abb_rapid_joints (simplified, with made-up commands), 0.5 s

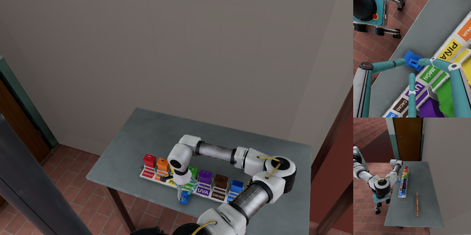R joints 80 58 -91 118 -100 84 -100, 398 -191 52, 0 0 -100, 94 -33 0, 32, tips 0 -22 200, 19 11 200, -19 11 200. Torso joints 385. Base. Camera -189 -214 1131, 71 2 -70, -5 -99 -8
MoveAbsJ [80.2,58.0,-90.7,118.2,-100.3,84.0,-100.0], v10, fine, tool0;
g_MoveTo 31.7;
Set_thumb [0.0,-22.3,199.9];
Set_index [19.0,11.3,199.9];
Set_middle [-19.3,11.4,199.7];
Set_torso [384.5];
Set_base [0.0,0.0,0.0];

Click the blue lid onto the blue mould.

MoveAbsJ [77.8,57.4,-91.8,117.2,-102.9,81.8,-99.8], v50, fine, tool0;
g_MoveTo 31.4;
Set_thumb [0.0,-22.2,200.0];
Set_index [18.9,11.1,199.9];
Set_middle [-18.4,11.1,198.8];
Set_base [0.0,-0.1,0.0];
